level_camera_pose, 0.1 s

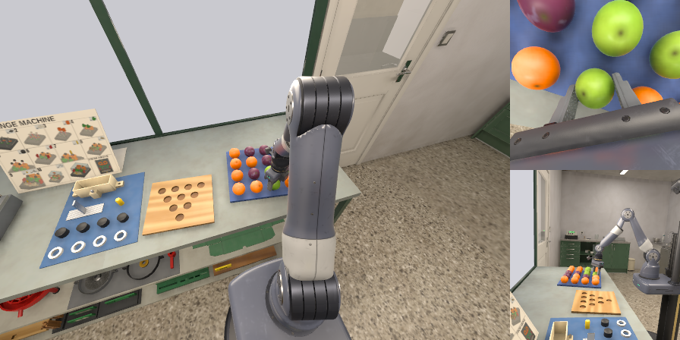R 86 666 506, -7 100 7, 70 0 72, 53. Base. Camera 703, 0 75 66, 100 0 0
R522667377493600507570500572053 B500500500

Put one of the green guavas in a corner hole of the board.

R520661376493600507570500572049
